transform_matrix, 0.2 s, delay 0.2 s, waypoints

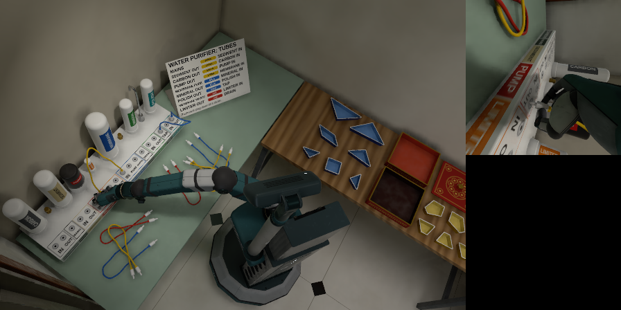R 403 702 73, 71 29 -64, -34 94 5, 2, tips 16 34 106, 19 57 108, 7 45 62. Base. Camera -260 534 1580, 38 -26 -89, -37 -92 11
matrix: -0.614 -0.342 0.712 0.403 -0.181 0.938 0.294 0.702 -0.768 0.051 -0.638 0.073; gripper: 0.002; thumb: 0.016 0.034 0.106; index: 0.019 0.057 0.108; middle: 0.007 0.045 0.062
base: 0.000 0.000 0.000

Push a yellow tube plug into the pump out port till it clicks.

matrix: -0.611 -0.342 0.714 0.402 -0.182 0.939 0.293 0.701 -0.770 0.049 -0.636 0.074; gripper: 0.000; thumb: 0.019 0.049 0.097; index: 0.022 0.042 0.099; middle: 0.007 0.044 0.063
base: 0.000 0.000 -0.001
